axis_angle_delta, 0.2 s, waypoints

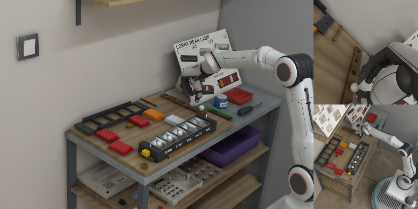R 759 -194 86, 7 -31 -95, 99 -10 10, 28, tips 21 42 177, 34 91 178, 9 91 178, -14 57 94, -30 55 84. Camera -462 1258 969, 63 -63 -45, -68 -73 7

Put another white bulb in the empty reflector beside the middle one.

position: 0.1 0.2 -2.8; rotation: -0.54 -0.40 0.74 0.7; gripper: 2.7; thumb: 0.0 0.0 0.0; index: 0.0 0.0 0.0; ring: 0.0 0.0 0.0; little: 0.0 0.0 0.0
